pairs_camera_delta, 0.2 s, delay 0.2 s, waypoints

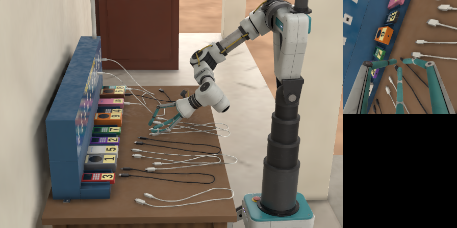R -74 54 2336, -78 48 40, 59 78 21, 21, tips 0 -17 199, 15 8 199, -15 9 200. Base. Camera 1052, 0 -91 -40

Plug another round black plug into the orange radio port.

position x=+5 y=+18 z=-5 rotation rx=-0.3 ry=-0.6 rz=-0.2 grip=-1 thumb thumb_x=+0 thumb_y=+0 thumb_z=+0 index index_x=+0 index_y=+0 index_z=+0 middle middle_x=+0 middle_y=+0 middle_z=+0 | base forward=+0 left=+0 turn_left=+0.0
